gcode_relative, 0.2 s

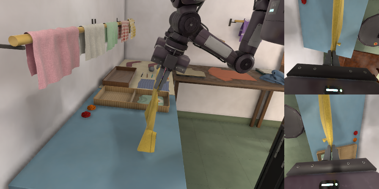R 500 -115 333, 29 1 -96, 96 5 29, 4. L 486 121 333, 28 1 -96, -96 -6 -28, 3. Base. Camera 462 692 547, 12 -91 -40, -99 -16 6

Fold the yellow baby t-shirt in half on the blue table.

T1 G91 G1 X-13.8 Y-1.4 Z15.7 A0.2 B-1.0 C-0.4 S5.3
T2 G91 G1 X-12.5 Y-1.2 Z15.8 A0.3 B-1.0 C-0.5 S0.0
